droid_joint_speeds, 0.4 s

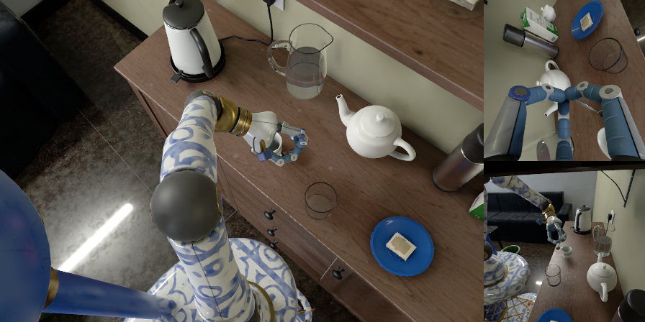R joints -56 16 -6 116 126 -78 132, 429 129 205, 47 -70 -54, -30 45 -84, 1, tips 0 -6 130, 9 4 132, -9 4 133. Torso joints 453. Camera 108 -91 1022, 23 34 -91, 68 -72 -10

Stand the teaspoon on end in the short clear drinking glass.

[0.17, -0.23, -0.17, 0.47, -0.31, 0.06, 0.18, 1.00, 0.000, 0.000, 0.000, 0.000, 0.000, 0.000, 0.000, 0.000, 0.000, 0.000]
